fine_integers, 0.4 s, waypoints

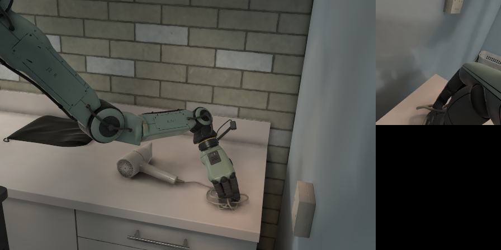R 448 -518 36, 13 -40 -91, -95 -30 0, 0, tips 21 47 146, 22 67 147, 8 53 86, -14 49 77. Camera -589 -576 671, 91 19 -37, 23 -97 4
44817,-51839,3629,22976,-16779,5050,0,2062,4747,14550,2217,6714,14723,783,5255,8570,-1355,4876,7657

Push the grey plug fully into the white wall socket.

44831,-51865,3815,22962,-16791,5048,0,2071,5000,14548,2221,6588,14720,784,5255,8170,-1354,4881,7131
